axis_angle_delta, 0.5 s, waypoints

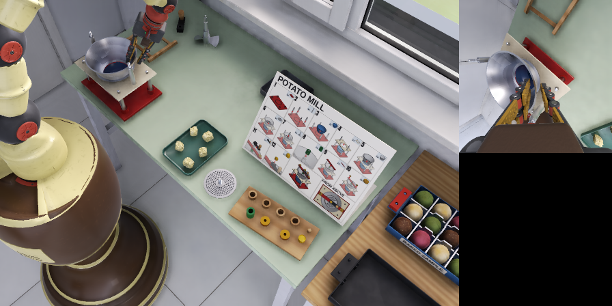R 496 -75 179, -12 45 -89, 22 -86 -46, 24. Base. Camera -400 -725 1254, 50 17 -85, 33 -94 0

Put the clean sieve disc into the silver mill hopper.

position: -1.6 -4.9 4.6; rotation: -0.96 -0.29 -0.02 2.3; gripper: 3.2
base: 0.0 0.0 0.0
